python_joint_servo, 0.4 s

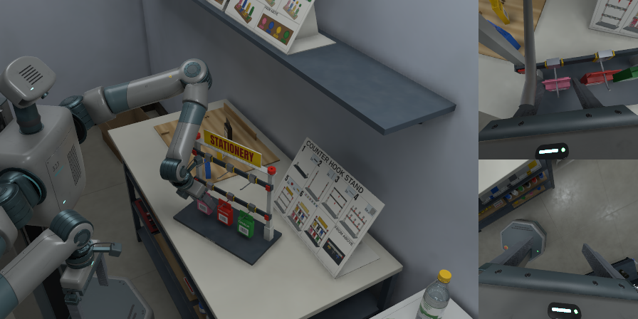R joints 102 83 -77 137 -70 105 -123, 354 -409 1014, 0 0 -100, 0 -100 0, 128. L joints 108 19 -126 126 -103 84 -15, 512 183 843, 26 42 -87, 85 -52 0, 74. Torso joints 635. Base. Camera 800 -1083 1999, -10 80 -60, 99 12 0
right.servo_j([1.782, 1.451, -1.351, 2.399, -1.230, 1.837, -2.145])
right.gripper.move(0.128)
left.servo_j([1.885, 0.331, -2.204, 2.197, -1.796, 1.470, -0.269])
left.gripper.move(0.074)
torso.move(0.635)
base.move(0.000, 0.000, 0.000)

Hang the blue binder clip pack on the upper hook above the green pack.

right.servo_j([1.781, 1.452, -1.352, 2.401, -1.232, 1.836, -2.144])
left.servo_j([1.964, 0.214, -2.086, 2.248, -1.617, 1.518, -0.168])
torso.move(0.636)
